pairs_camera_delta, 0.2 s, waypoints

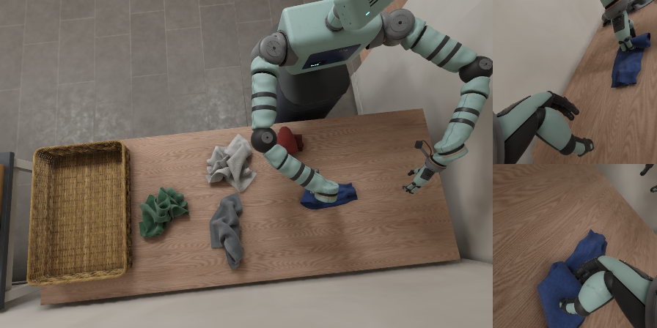R 301 123 1144, -41 18 90, 91 9 40, 31, tips 12 18 104, 18 61 105, 3 62 105. L 632 66 1044, 1 19 98, 38 -91 17, 45, tips 12 -10 105, 18 -68 105, 3 -68 105. Base. Camera 1186, -1 -20 -98

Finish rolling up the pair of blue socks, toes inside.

R: position x=+4 y=+0 z=+0 rotation rx=+0.1 ry=+4.9 rz=-1.0 grip=+7 thumb thumb_x=+0 thumb_y=-5 thumb_z=+0 index index_x=+0 index_y=+5 index_z=+0 middle middle_x=+0 middle_y=+4 middle_z=+0 | L: position x=+0 y=+0 z=+0 thumb thumb_x=+0 thumb_y=+0 thumb_z=+0 index index_x=+0 index_y=+0 index_z=+0 middle middle_x=+0 middle_y=+0 middle_z=+0
